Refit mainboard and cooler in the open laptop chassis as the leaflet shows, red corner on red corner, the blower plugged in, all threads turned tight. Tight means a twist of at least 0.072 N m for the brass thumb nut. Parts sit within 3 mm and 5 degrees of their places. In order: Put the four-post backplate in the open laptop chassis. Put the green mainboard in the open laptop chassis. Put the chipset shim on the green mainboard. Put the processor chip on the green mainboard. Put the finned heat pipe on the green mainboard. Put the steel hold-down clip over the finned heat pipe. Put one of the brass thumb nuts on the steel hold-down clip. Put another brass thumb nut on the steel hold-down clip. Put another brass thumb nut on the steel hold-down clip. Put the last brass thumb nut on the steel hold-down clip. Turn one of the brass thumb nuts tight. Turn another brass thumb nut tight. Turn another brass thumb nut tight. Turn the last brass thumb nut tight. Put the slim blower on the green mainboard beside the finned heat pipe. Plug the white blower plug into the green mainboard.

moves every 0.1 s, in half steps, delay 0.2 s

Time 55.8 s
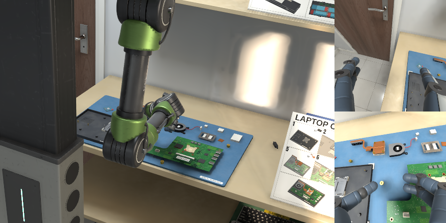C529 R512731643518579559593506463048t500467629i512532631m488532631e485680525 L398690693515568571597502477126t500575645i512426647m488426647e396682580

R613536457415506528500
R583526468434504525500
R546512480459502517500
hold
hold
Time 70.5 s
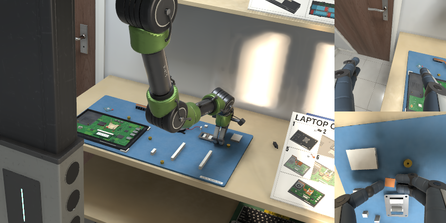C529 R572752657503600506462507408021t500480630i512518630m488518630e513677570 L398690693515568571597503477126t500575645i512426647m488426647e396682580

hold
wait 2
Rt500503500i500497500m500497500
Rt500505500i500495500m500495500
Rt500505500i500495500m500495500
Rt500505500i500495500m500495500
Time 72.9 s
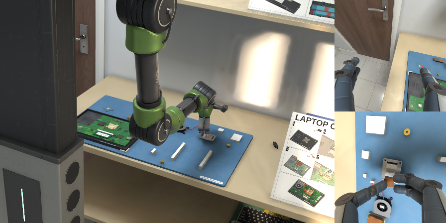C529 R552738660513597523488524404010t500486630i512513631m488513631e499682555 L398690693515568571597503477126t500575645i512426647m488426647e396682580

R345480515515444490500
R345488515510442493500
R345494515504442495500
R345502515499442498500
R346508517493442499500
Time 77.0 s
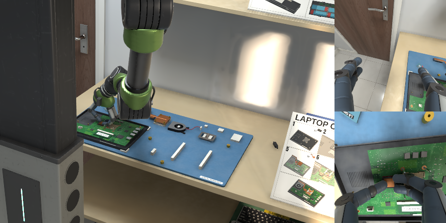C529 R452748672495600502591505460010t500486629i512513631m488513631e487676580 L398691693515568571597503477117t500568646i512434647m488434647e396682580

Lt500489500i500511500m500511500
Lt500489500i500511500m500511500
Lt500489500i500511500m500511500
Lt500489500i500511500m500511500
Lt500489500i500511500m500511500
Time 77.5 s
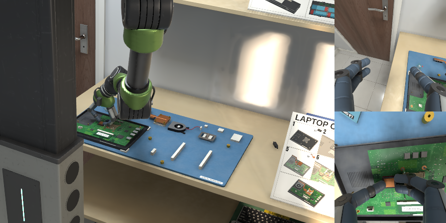C529 R452748672495600502591505460016t500483630i512516631m488516631e487676580 L398691693515568571597503477084t500552646i512450647m488450647e396682580

Lt500489500i500512500m500512500
Lt500489500i500512500m500512500
Lt500488500i500512500m500512500
Lt500488500i500512500m500512500
Lt500494500i500504500m500504500
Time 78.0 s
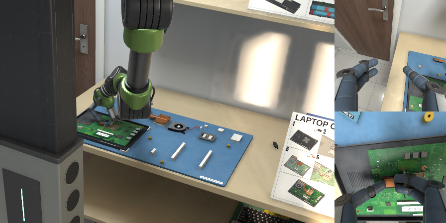C529 R452748672495600502591505460016t500483630i512516631m488516631e487676580 L398691693515568571597503477051t500535646i512467647m488467647e396682580

Lt500491497i500507498m500507498
Lt500496500i500503500m500503500
Lt500493498i500506499m500506499
Lt500484495i500513497m500513497
Lt500499500i500501500m500501500
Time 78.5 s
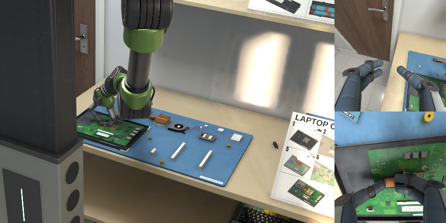C529 R452748672495600502591505460016t500483630i512516631m488516631e487676580 L398691693515568571597502477029t500523645i512477646m488477646e396682580

Lt500492498i500507498m500507498
Lt500508503i500496502m500496502
L504500498
L522506504493506508500
L547518512484514517500t500503501
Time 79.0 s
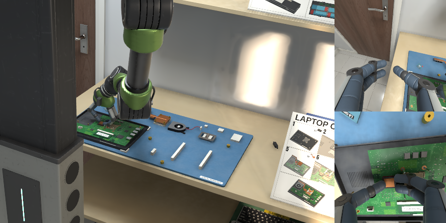C529 R452748672495600502591505460016t500483630i512516631m488516631e487676580 L398691693515568571597503477017t500517644i512483646m488483646e396682580

L579534522472526528500i500499500m500499500
R501496497 L606552530462536536500
R507476496502502499500 L620566535465542536500
R516450492504502498500 L624578535475544534500
R546424480511502494500 L619588530484544526500
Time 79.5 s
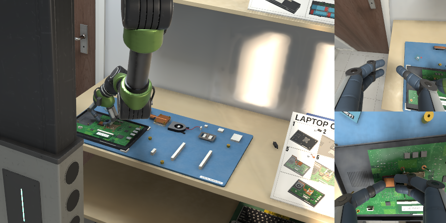C529 R452748671495600502591505460016t500483630i512516631m488516631e487676580 L412698697513581557591513461024t500522645i512480647m488480647e393683590

R578410464515502490500 L616596528488544520500
R606406452521502484500 L608602525484542517500
R619408447523504484500 L602606526475542517500
R616418451523504484500 L591602527465538518500
R610428456521504484500 L579592526455532521500
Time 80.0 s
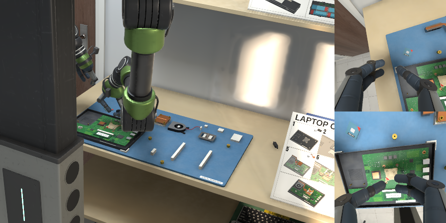C529 R465732666501599512591504459016t500483630i512516631m488516631e491680569 L436718704512590541571521433025t500522645i512480647m488480647e397681608

R605432459520502487500 L568582523450528521500
R612430455521502484500 L557566518452524520500
R620426449525504483500 L541550510459518517500
R629424444527504482500 L523526501474510511500
R631426441527504482500 L509510495
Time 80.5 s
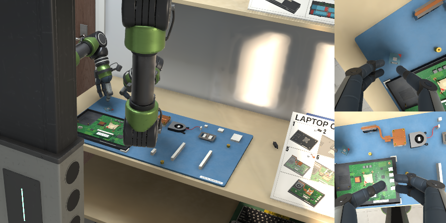C529 R489716657512595528590502457016t500483630i512516631m488516631e494682551 L452737709504600508551505414025t500522645i512480647m488480647e409670636

R634432441529504483500
R636438440528504481500
R640444443528504481500
R642448444528504481500
R642452444531504482500
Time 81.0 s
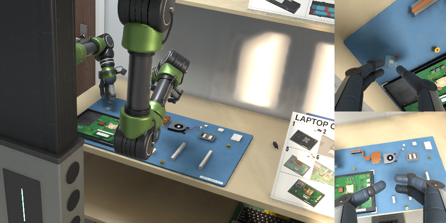C529 R517702646524585546589500455016t500483630i512516631m488516631e491682537 L454739709500600500549500413025t500522645i512480647m488480647e414662646

R634456446529504483500
R611466453524504485500
R581476465517502489500
R546486480510502493500
hold
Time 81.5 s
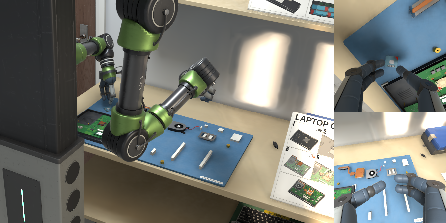C529 R545692635534571561588499452016t500483630i512516631m488516631e484682535 L454739709500600500549500413025t500522645i512480647m488480647e414662646

R505498497
hold
hold
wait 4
L499500498
L499504498
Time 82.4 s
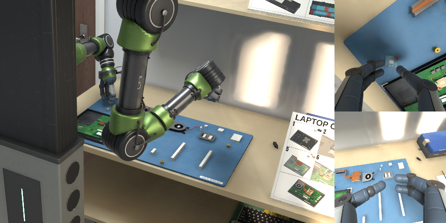C529 R549691634536568563588498452016t500483630i512516631m488516631e483682536 L454739709500600500549500413025t500522645i512480647m488480647e414662646

R498498496 L499508498
L498512496
L500512496
L501512497
R499500498 L501510497
L501512497
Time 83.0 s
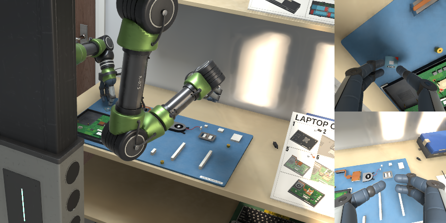C529 R549691634536569563588498452016t500483630i512516631m488516631e483682536 L453741709500600500549500413025t500522645i512480647m488480647e415661646

L498512496
L499512498
L498510496
L499508498
L500508496
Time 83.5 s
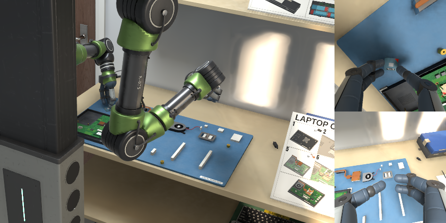C529 R549691634536569563588498452016t500483630i512516631m488516631e483682536 L454744708500600500549500413025t500522645i512480647m488480647e415661647

L501506497
L499506498
L499504498
L498504496
L499504498
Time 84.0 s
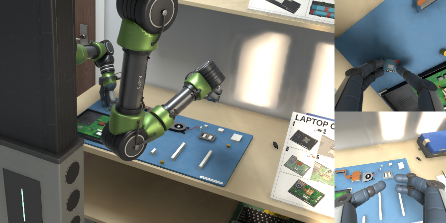C529 R549691634536569563588498452016t500483630i512516631m488516631e483682536 L454746708500600500549500413025t500522645i512480647m488480647e416660648

L499504498
L499504498
L499504498
hold
L499498498
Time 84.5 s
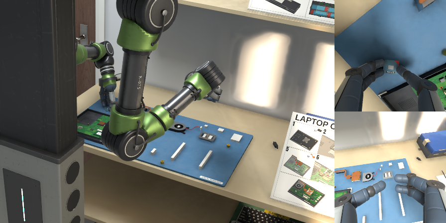C529 R549691634536569563588498452016t500483630i512516631m488516631e483682536 L454747708500600500549500413025t500522645i512480647m488480647e416659649

hold
hold
hold
hold
hold
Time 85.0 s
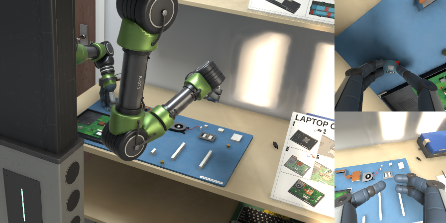C529 R549691634536569563588498452016t500483630i512516631m488516631e483682536 L454747708500600500549500413025t500522645i512480647m488480647e416659649

Lt500495500i500505500m500505500
hold
L499500498i500505500
L498502496t500495500i500505500m500505500
L498502496498498501500t500498499i500501499m500501499
Lt500495498i500503498m500503498
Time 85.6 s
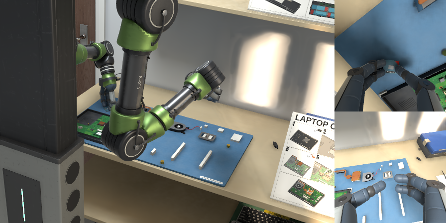C529 R549691634536568563588498452016t500483630i512516631m488516631e483682536 L454747709500600500549500413018t500518646i512483647m488483647e416659649

L498502496
L498500496
Li500504499m500504499
hold
hold
R499494498 L498496496
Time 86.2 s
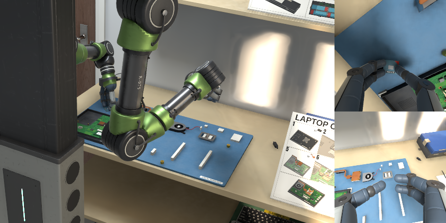C529 R549691634536569563588498452016t500483630i512516631m488516631e483682536 L454747708500600500549500413018t500518645i512483646m488483646e416659649

R499482498e503484501 L498484496e501482502
R499464498e503466501 L499464498e499464503
R499448498e503452501 L499446498e501448502
R498442496e504446503 L499438498e501444502
R498444496e503446501 L498442496e501444502
R499456498e500452500 L499454498e502444508
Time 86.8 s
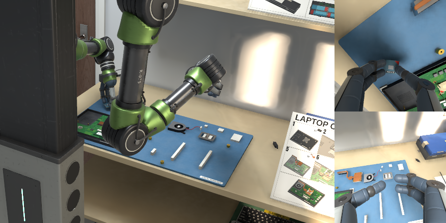C529 R549685634536569563588498452016t500483630i512516631m488516631e483677537 L454741708500600500549500413018t500518645i512483646m488483646e416655649

Re500468500 Le502460508
hold
R499498498
hold
hold
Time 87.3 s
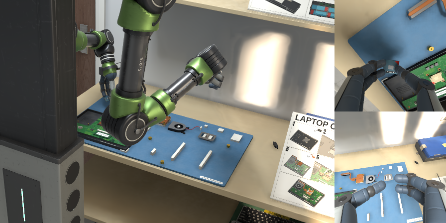C529 R549678634537569563588498452016t500483630i512516631m488516631e483669536 L454735708500600500549500413018t500518645i512483646m488483646e416646649

hold
L499498494502504499500
L501496488509516495500
L501492477520532492500
L505488461535556489500
L505486445545578488500
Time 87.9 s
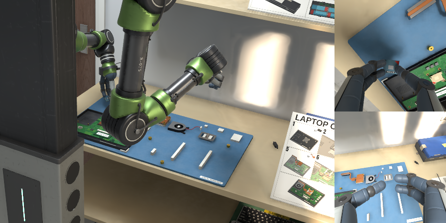C529 R549678634536569563588498452016t500483630i512516631m488516631e483669536 L454734708500600501547501412018t500518645i512483646m488483646e416647648

L507484435551594494500
L509486430550602501500
L510488429546606510500
L513492430541608517500
L513496430536610526500
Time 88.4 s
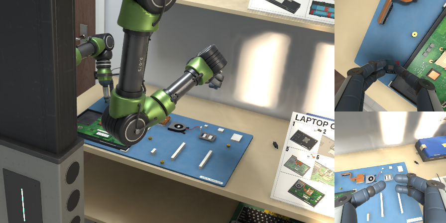C529 R549678633537568563588498452016t500483630i512516631m488516631e483669536 L456732698515595527496528404018t500518645i512483646m488483646e409662624

L513502430528610533500
L513508430519610540500
L514512432509610543500
L515516434499610546500
L514518436490608546500
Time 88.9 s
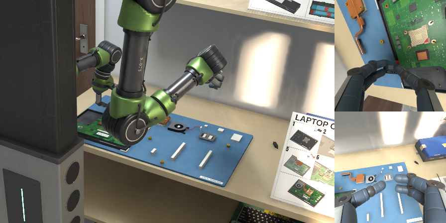C529 R549678634536569563588498452016t500483630i512516631m488516631e483669536 L459732684524591534425539447018t500518645i512483646m488483646e405668607

L514520441479604547500
L513520448473594543500
L510522459473576534500
L507520469477554525500
L501514481485532515500
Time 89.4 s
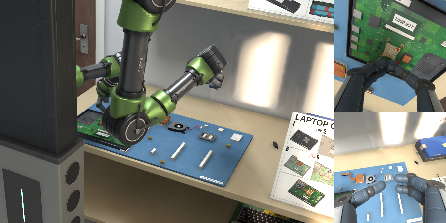C529 R549678634536569563588498452016t500483630i512516631m488516631e483669536 L462736671511599512402509517018t500518645i512483646m488483646e409668605

hold
hold
hold
hold
L499502498
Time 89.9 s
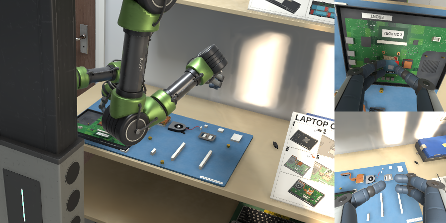C529 R549678634536569563588498452016t500483630i512516631m488516631e483669536 L462739666500600499409500540018t500518645i512483646m488483646e412667606

L501506497
L501508497502498499500
L501510497
L499512498
L499512498502498499500
L499512498
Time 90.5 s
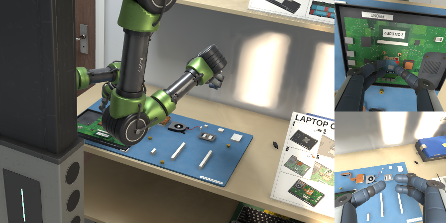C529 R549678634536569563588498452016t500483630i512516631m488516631e483669536 L463740666501600500408501540018t500518645i512483646m488483646e412667606

L500510500
L499510498
L499510498
L499510498
L500510500
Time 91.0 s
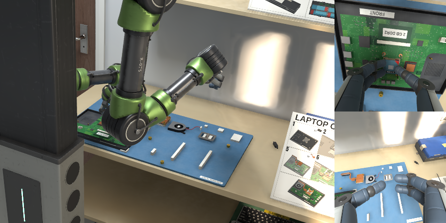C529 R549678634536569563588498452016t500483630i512516631m488516631e483669536 L463743666501600501408501539018t500518645i512483646m488483646e413666607

hold
hold
L497498499
hold
hold
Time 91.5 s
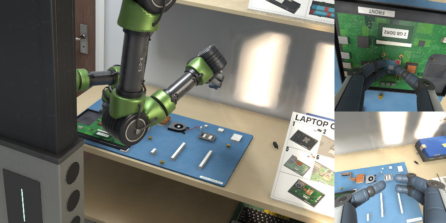C529 R549678633536568563588498452016t500483630i512516631m488516631e483669536 L463744666501600501408501539018t500518645i512483646m488483646e413666607

hold
hold
hold
R491502505494488488500t500497500i500503500m500503500 L499500498t500496499i500503499m500503499
R483506515484472474500 Lt500498500i500501500m500501500
R473514530474452455500 Lt500501500i500499500m500499500
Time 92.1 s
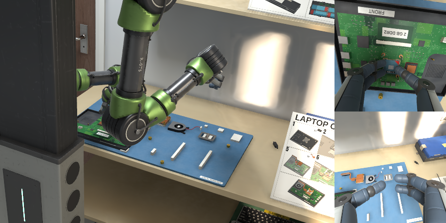C529 R549678634536569563588498452016t500483630i512516631m488516631e483669536 L463744666501600501408501539018t500518645i512483646m488483646e413666607

R466518538467436441500 Lt500502500i500498500m500498500
R460522545461426430500
R457524547460420424500 Lt500502500i500497500
R453528549459418422500 Li500497501
R453530549460418419500 L497494499500498500500t500502500
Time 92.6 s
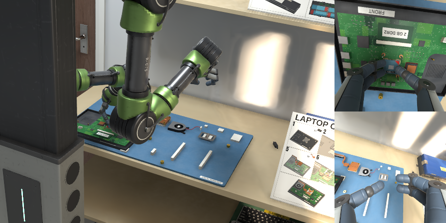C529 R544681640537568563592462487022t500480630i512519631m488519631e489670540 L463744666501600501408500539019t500519645i512483646m488482646e413666607

R453532549462418418500 L493472499504494495500i500497501m500498500
R453534549464418417500 L488448502512486489500t500500501
R453538549465418419500 L471428504529464474500t500499500i500499500
R452540547466418416500 L455422508545442456500i500501500
R454544546466418416500 L438416512553424445500m500500501
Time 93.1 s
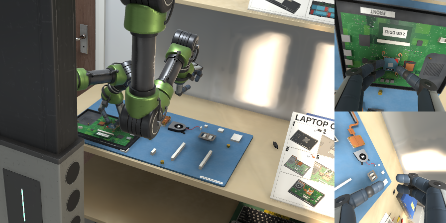C529 R535688651538564567545424548022t500480630i512519631m488519631e494670546 L462741667503600503407502536024t500521645i512480647m488481646e411667605

R455546548466418416500 L431410515553414437500m500501500
R456552550464418417500 L425404521544406432500
R456558550462418418500 L423402525535402428500
R457562552461416421500 L420400528520400426500
R457564552460414424500 L418400529510402425500
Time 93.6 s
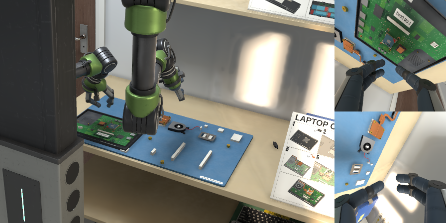C529 R526698662533561572463438569022t500480630i512519631m488519631e494670550 L451723671527586544406534491022t500520645i512481647m488481646e390670588

R458564549458414427500 L415402531499402424500
R458568549454412429500 L413406532489404422500
R458568549451410436500 L412412535480404423500
R460570548448408439500 L412420535475406423500
R461572547445406447500 L415428535473408422500
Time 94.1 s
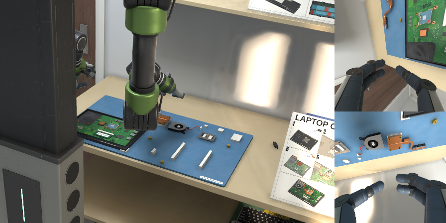C529 R517712673523567570407494536022t500480630i512519631m488519631e493669554 L434701678526567569464574443022t500520645i512481647m488481646e384668576

R461572547442404454500 L414434534470408421500
R464570548439404464500 L416440533472410420500
R466566547434404473500 L416446533475410418500
R469562545433406481500 L417454532480414418500
R472556542435412484500 L421460530485420420500
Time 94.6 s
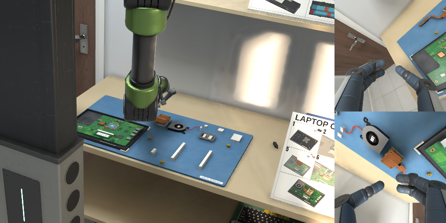C529 R508728684509587549412530463022t500480630i512519631m488519631e492668565 L415686686517569570550556433022t500520645i512481647m488481646e392669578

R477546534445426490500 L435470523492434432500
R483532524458444493500 L452478516496450448500
R490518512476466497500 L472486508498470470500
hold
hold
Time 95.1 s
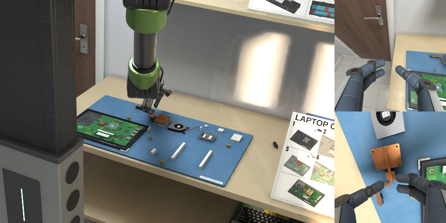C529 R502740692502600510453509412022t500480630i512519631m488519631e493660588 L400679693516569571595509470022t500520645i512481647m488481646e396669580

hold
R501498497
hold
hold
R501514497499500498500
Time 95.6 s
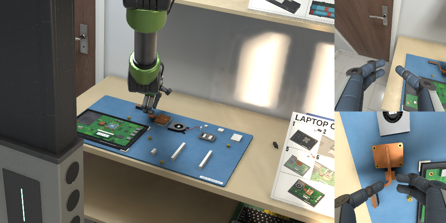C529 R501741692502600505460505409022t500480630i512519631m488519631e494658591 L398678693516568571597503476022t500520645i512481647m488481646e396669580

R503530496
R503538496
R501534497
R501520497
hold
